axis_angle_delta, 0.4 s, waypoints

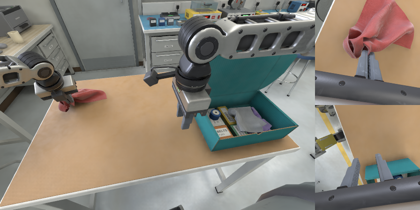R 317 -160 172, -1 0 -100, 99 -12 -1, 34. L 606 205 84, 37 5 -93, 14 -99 0, 2. Base. Head -17 46. Camera 117 -24 466, 67 -21 -72, -30 -96 0

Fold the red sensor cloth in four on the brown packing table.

left position: 0.0 0.0 0.0; rotation: -0.37 0.81 -0.45 0.1; gripper: 0.0
base: 0.0 0.0 0.0
